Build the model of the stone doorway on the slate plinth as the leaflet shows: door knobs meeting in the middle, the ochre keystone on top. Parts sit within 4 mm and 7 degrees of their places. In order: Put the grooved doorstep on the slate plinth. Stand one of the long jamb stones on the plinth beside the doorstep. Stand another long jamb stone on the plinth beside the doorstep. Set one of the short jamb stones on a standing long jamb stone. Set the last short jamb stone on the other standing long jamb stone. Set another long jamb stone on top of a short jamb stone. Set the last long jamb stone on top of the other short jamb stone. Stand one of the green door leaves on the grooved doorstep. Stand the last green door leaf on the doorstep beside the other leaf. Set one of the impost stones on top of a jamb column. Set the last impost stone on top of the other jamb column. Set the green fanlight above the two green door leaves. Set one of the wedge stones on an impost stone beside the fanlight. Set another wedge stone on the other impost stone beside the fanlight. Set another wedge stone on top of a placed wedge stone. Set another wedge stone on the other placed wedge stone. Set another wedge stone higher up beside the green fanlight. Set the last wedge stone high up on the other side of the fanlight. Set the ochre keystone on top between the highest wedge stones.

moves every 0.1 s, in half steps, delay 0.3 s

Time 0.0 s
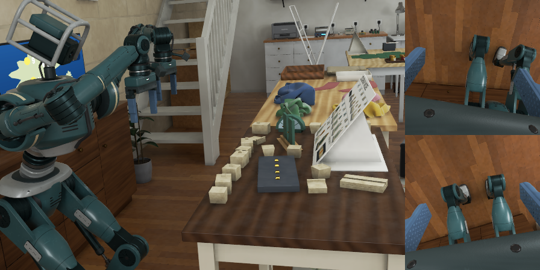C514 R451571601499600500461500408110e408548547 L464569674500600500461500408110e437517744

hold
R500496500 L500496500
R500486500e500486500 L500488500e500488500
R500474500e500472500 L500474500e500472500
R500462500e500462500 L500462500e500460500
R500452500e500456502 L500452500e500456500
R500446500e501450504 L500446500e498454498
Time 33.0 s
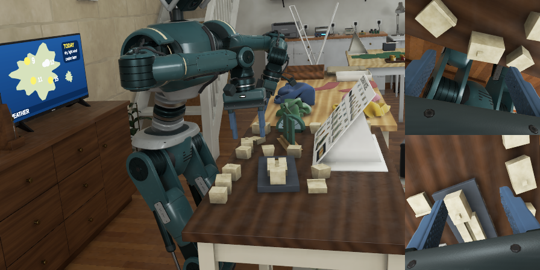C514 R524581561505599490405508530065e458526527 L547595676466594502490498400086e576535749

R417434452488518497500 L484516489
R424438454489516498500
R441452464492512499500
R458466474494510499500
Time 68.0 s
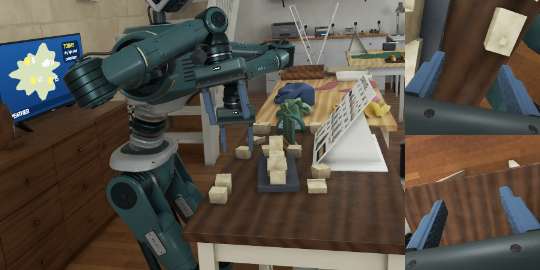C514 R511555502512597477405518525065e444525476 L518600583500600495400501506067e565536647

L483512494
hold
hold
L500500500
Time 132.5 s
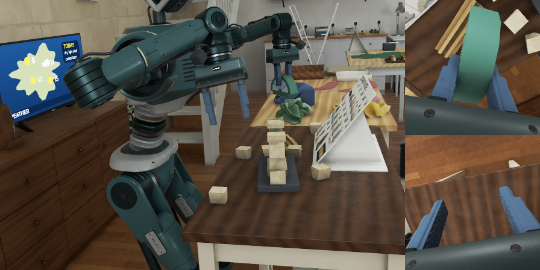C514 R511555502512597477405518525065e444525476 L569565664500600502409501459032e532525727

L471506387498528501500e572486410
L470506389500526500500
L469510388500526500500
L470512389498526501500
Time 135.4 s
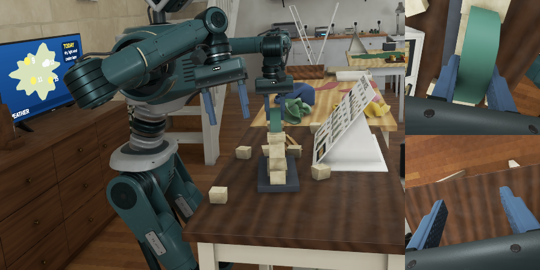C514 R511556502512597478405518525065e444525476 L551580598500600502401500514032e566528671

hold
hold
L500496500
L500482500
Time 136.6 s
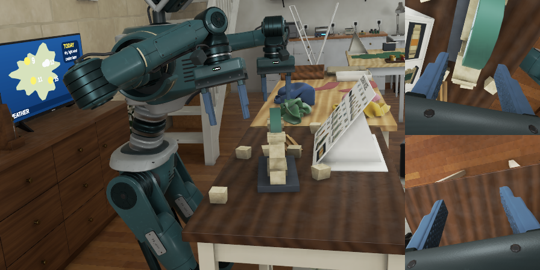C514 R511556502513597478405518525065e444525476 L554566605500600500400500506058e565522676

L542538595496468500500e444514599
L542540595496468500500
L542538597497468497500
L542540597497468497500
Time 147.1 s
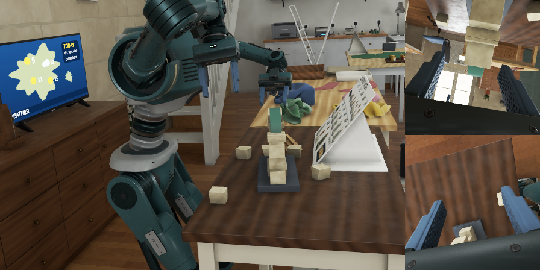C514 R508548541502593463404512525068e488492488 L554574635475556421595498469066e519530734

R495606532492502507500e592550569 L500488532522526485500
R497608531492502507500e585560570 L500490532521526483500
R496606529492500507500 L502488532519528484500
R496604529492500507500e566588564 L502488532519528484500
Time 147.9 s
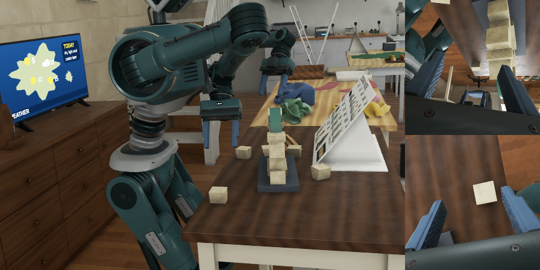C514 R506589558489585449404503526068e527508521 L554569649465582456575496434066e525529731

R497552514497500503500 L504486533514526480500
R498524507 L505486530513526478500
R501508502500500500500 L505486530512526476500
L505486530512526476500
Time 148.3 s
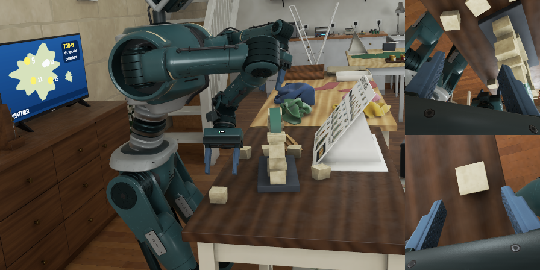C514 R505609564484581444404500527068e534525533 L555567656471591472560494420066e526528731

L505486530510526477500
L507486529508524476500
L507486529508524476500
L506486528506524476500
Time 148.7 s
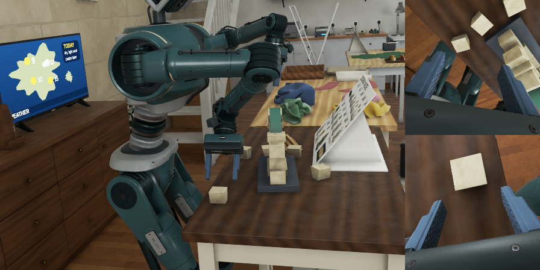C514 R505612564484581443404499527068e535528535 L556564662483597484543493410066e524527732

L506484528506526476500
L506484528503526475500
L508484527503524475500
L508484525501524476500
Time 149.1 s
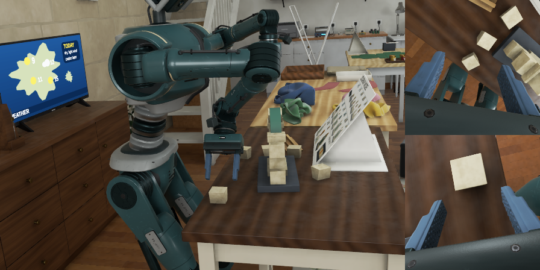C514 R505612564484581443404499527068e535528535 L558561668498600491525492403066e519526734

L507484523499524477500
L505486517499518481500
L503492512499512487500
L502496506
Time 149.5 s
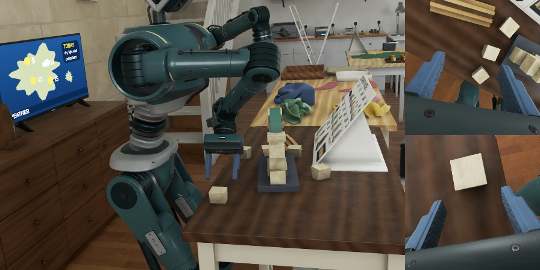C514 R505612564484581443404499527068e535528535 L559557674514599492505491401066e509525737

hold
hold
hold
R496502489
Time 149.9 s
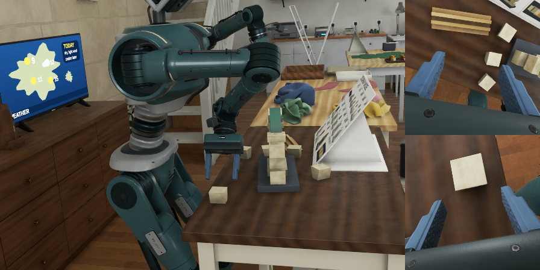C514 R505612564484581443404499527068e535528535 L560555676523597489494490401066e502525739

R493508477
R491516465
R490522463
R489528466
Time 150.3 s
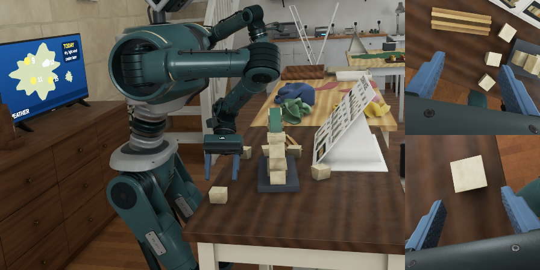C514 R504613563484581443404499527068e535528534 L560555677523597489494490401066e502525739

R492530473500498500500
R494528479
R495524483
R498514490
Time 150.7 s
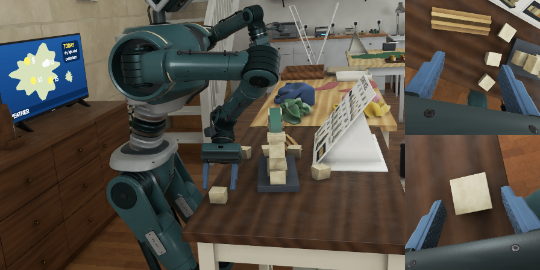C514 R502618556484581443404499527068e533530529 L560555676523597489494490401066e502525739

hold
hold
R500500500500500500466
hold
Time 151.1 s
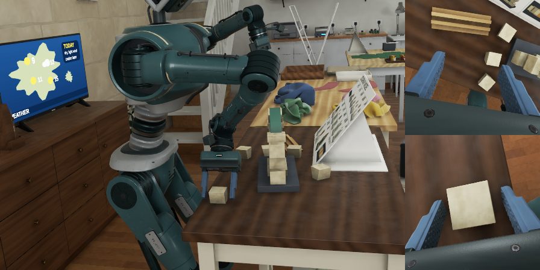C514 R502622553484581443403499526068e533532527 L560555676523597489494490401066e502525739

hold
hold
hold
hold
hold
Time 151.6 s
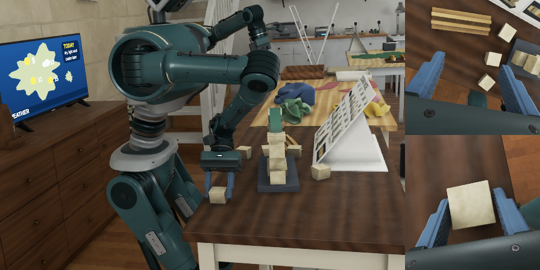C514 R502622553484581443403499526046e532532527 L560555676523597489494490401066e502525739

hold
R500482500
R503460501504500500500
R511436506516500496500
R520424514528498494500
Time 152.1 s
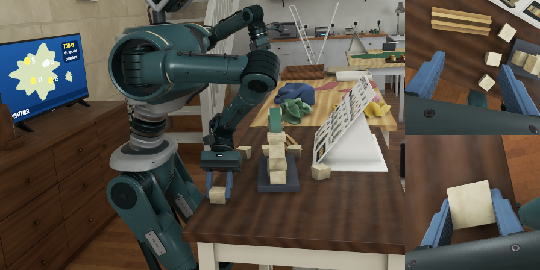C514 R502621553484581443403499526043e532532527 L560555676523597489494490401066e502525739

R526422518535496491500
R526428518537496490500
R527430519538498492500e436438418
R527432519538498492500e426448422 Le500508500
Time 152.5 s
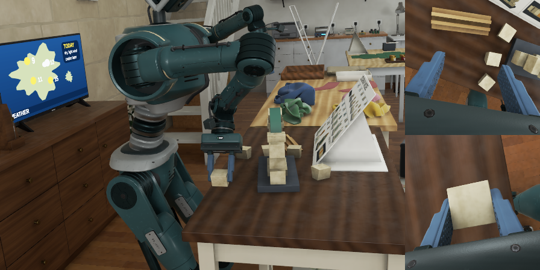C514 R505608555487588455403499525043e529521520 L560555676523597489494490401066e502525739

R530432521538496492500e421462426
R530434521538496492500e418478429
R532438522538496492500e424494437
R537444524538496492500e432502447
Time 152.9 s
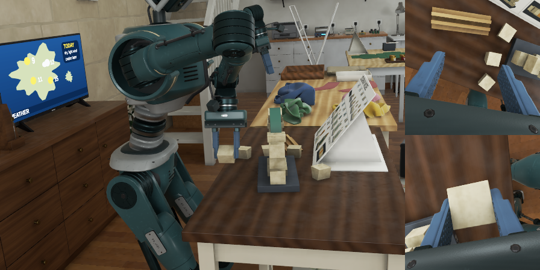C514 R510593559494598481403499523043e516508503 L560555676523597489494490401066e502525739

R545454527540496493500e443512458
R550464530540498493500
R558478533538498494500
R564490537538496494500
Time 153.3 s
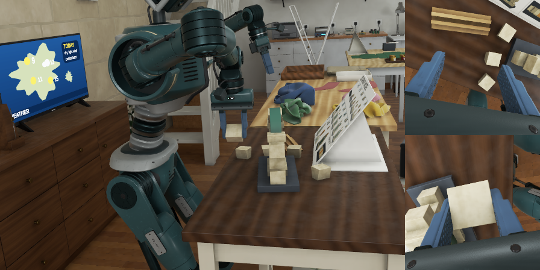C514 R518580564500600509402499519043e500506490 L560555676523597489494490401066e503525739

R571494539538496494500
R571494539538498494500
R571496539540498493500
R566496536538496494500
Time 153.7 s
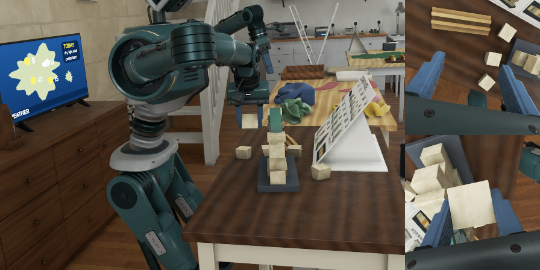C514 R530576571504593537401498516043e495511485 L560555676523597489494490401066e503525739

R552496529530498495500
R536496520520498496500
R519498510
hold
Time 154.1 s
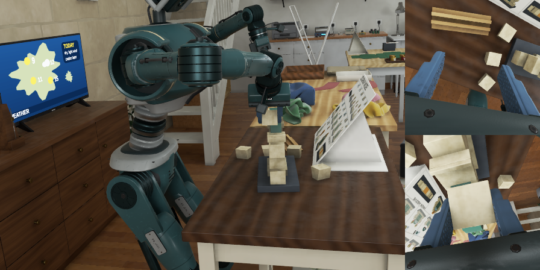C514 R545575579507579561401498514043e497521485 L560555676523597489494490401066e503525739

hold
hold
hold
R498512501502502499500
R498522501
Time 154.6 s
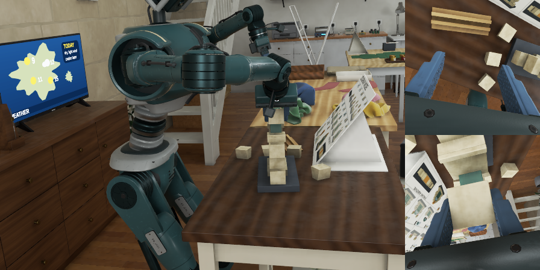C514 R548575581508575566401498513043e499524485 L560555676523597489494490401066e503525739

R497530499
R499528498
R499524498e501504502
R499518498
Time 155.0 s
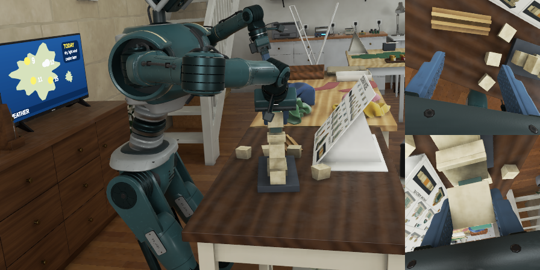C514 R548578581508575566401499514043e499525485 L560555676523597489494490401066e503525739

R499512498
R499510498
hold
hold
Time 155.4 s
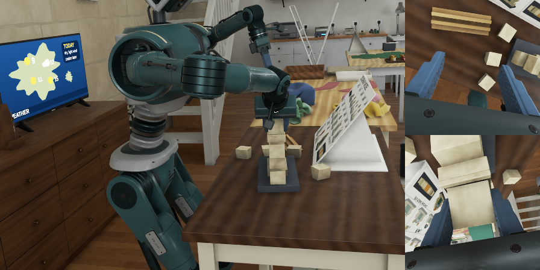C514 R548582581508575566401499514043e499527485 L560555676523597489494490401066e503525739

hold
R500500500500500500523 L500512494500500504500
R499498498 L497528486502502510500
R498490490 L494548474504502522500
R498474477 L492564464505502530500
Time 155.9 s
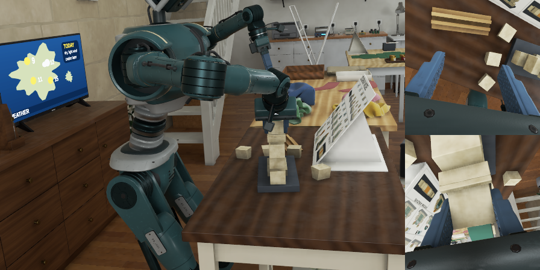C514 R548583580508575566401499514043e499527485 L560555676523597489494490401066e503525739

R494454457 L492574458505502535500
R489440440496500500500 L492576458505502535500
R476444423487500499500 L492576458506502536500
R466456414476498499500 L492574458506502536500
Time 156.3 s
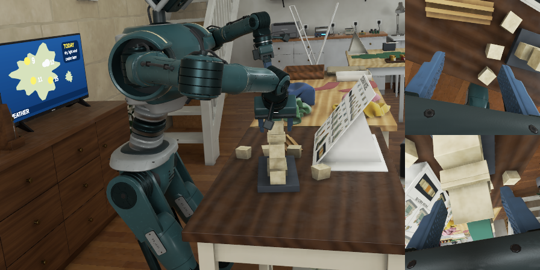C514 R547581578508575566401499514066e496527484 L559565672509599491494492401066e511525737

R457472412468498500500 L492574458507502534500
R454478411463500499500e438472485 L492574458507502534500e570526453
R455482412463502499500e439480487 L492572458505500535500
R454482411463502499500e441486491 L492570458505500535500
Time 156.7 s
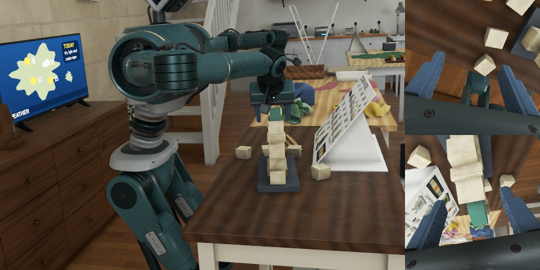C514 R543570563509580559401501514066e484522478 L557581663483598496495495400066e528530730

R454482411463502499500 L492570458505500535500
R452482409461502500500 L493566460506500532500
R454482411461502500500 L495550470503500525500
R454480411463502499500 L496534480502500516500
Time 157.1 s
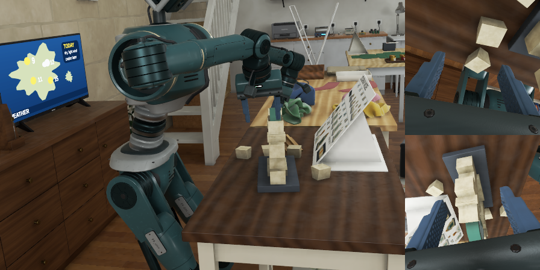C514 R534566545511592537401506514066e470518476 L556596654458591500495498400066e542536719

R453478409463502499500 L499516492501500508500
R453478409461504500500
R454478411463504499500
R456478416465504499500
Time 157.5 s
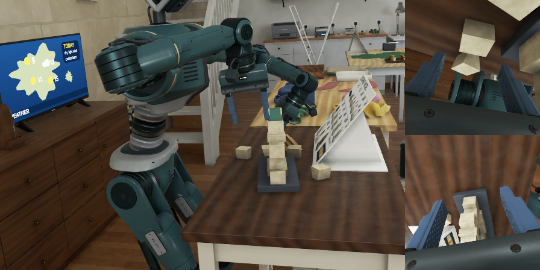C514 R524562526512599512401510513066e458519475 L554607647442581503495500400066e549544709

R466482436472504500500
R479490457481504501500
R491494478489502500500
R496498491
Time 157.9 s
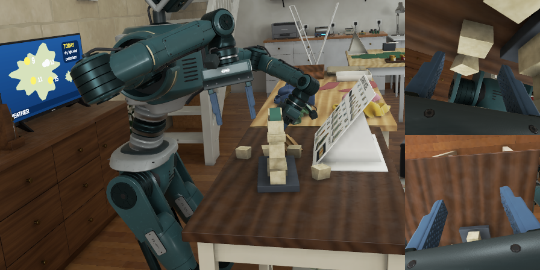C514 R514557508513598486402515512066e447523475 L554608647441580503495501400066e550544708

hold
hold
L502514499
L502526499
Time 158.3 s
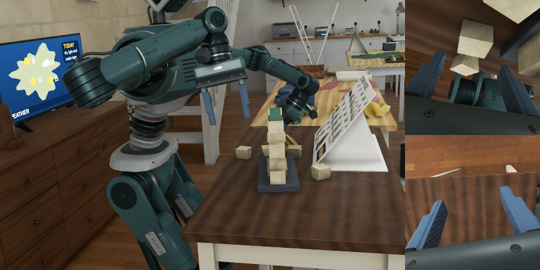C514 R511555502513597477402516512066e444525476 L554608647441581503495500400066e550544708

L496538500
L490542502
L484542502
L481536501
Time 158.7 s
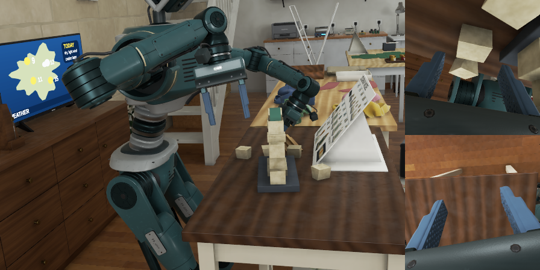C514 R511555502513597477402516512066e443525476 L555610647441581503495500400066e550545707

L480530499
L483524500
L490514502
hold
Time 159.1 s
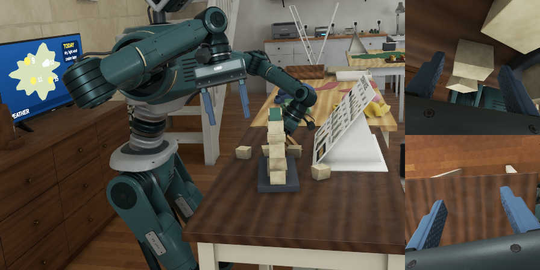C514 R511555502513597477402516512066e444525476 L552618647441580503495501400066e549548707

hold
L500500500500500500469
hold
L499500498
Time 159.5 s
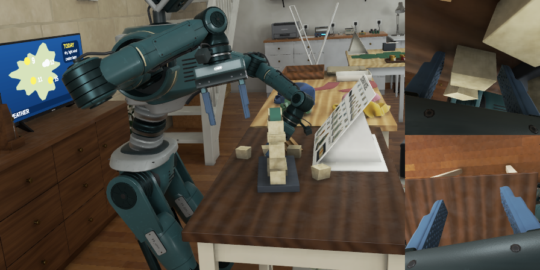C514 R511555502513597477402516512066e444525476 L549622647441581503495501400066e548550707

hold
hold
hold
hold
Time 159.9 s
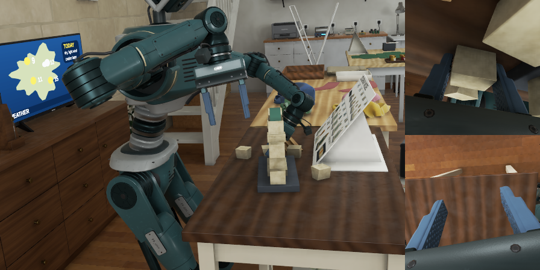C514 R511555502513597477402516512066e444525476 L549622647441581504495501400044e548550707

hold
L500482500
L501458502
L501426502502498499500
L500402500e500456517
L498388501
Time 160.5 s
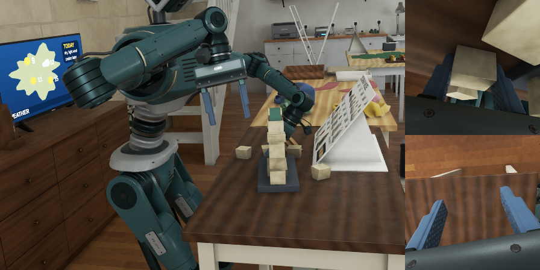C514 R511555502513597477402516512066e444525476 L549621647441581503495500400043e548550708

L498386501
L500386500501502502500
L500388500500504500500
L501402497500514494500
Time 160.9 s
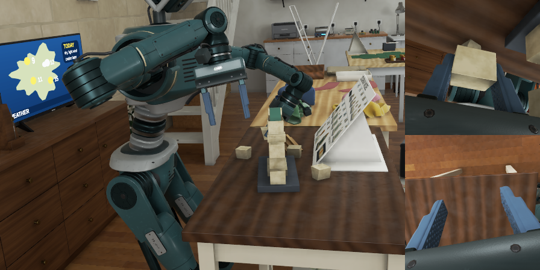C514 R511555502513597477402516512066e444525476 L549602647442581503496501400043e548541711

L503420497499526487500
L503444492498532484500e518470480
L505464491496534484500e517462483
L505478491493536483500e511462485
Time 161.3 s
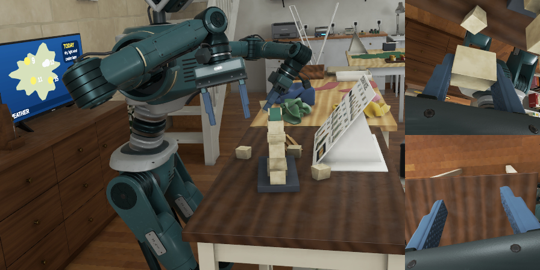C514 R511555502513597477402516512066e444525476 L549579647443582506492501400043e548534712

L505484491493534483500e508464488
L506488489493534483500e508470488
L506492489492534484500
L506494489490534485500
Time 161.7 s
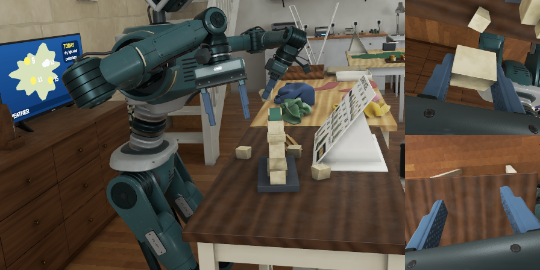C514 R511556502513597477402516512066e443525476 L550570646456589516467501405043e551527709

L505496490490534485500
L504496488488534485500
L506498487488534485500
L506498487486534486500
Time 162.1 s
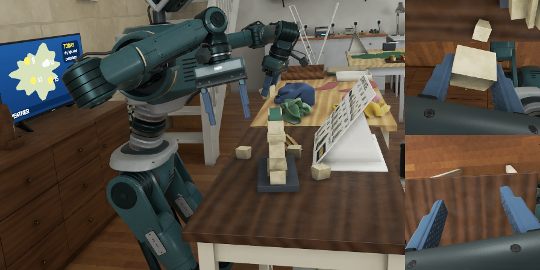C514 R511555502513597477402516512066e444525476 L552568644472594519445500416043e553523707

L504500488486536486500
L505500485485534489500
L504500483486534491500
L503500481484534491500
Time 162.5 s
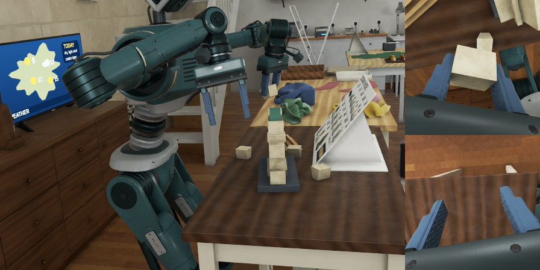C514 R511555502513597477402516512066e444525476 L553568641486598516426500433043e553523707

L503500481482534492500
L501500480482534492500
L502498478482534492500
L501498474483534494500
